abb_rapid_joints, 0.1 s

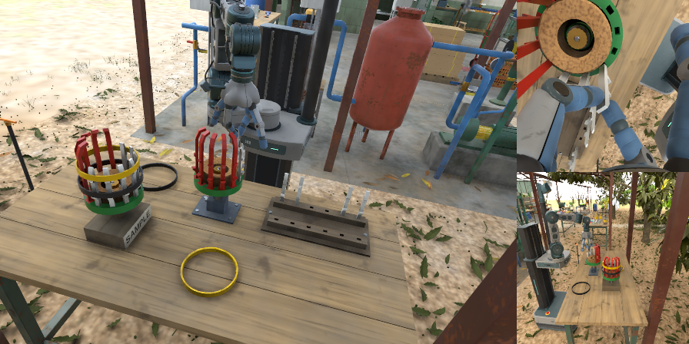R joints 53 -85 -6 113 0 73 -128, 406 23 274, 0 0 -100, -94 33 0, 2, tips 0 -12 156, 97 0 155, 0 10 157, -98 0 156. Torso joints 566. Base. Camera 1211 314 714, -80 -21 -56, -32 94 10
MoveAbsJ [52.9,-85.0,-6.4,113.0,-0.3,73.4,-128.2], vmax, fine, tool0;
g_MoveTo 2.5;
Set_thumb [0.0,-11.6,156.2];
Set_index [96.8,0.0,155.5];
Set_middle [0.0,9.9,156.7];
Set_ring [-98.0,0.0,155.8];
Set_torso [566.1];
Set_base [0.0,0.0,0.0];

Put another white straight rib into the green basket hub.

MoveAbsJ [53.0,-85.0,-6.0,113.5,-0.3,72.4,-128.1], vmax, fine, tool0;
g_MoveTo 0.0;
Set_thumb [0.0,0.3,149.2];
Set_middle [0.0,-9.2,145.0];
Set_ring [-97.7,0.0,156.0];
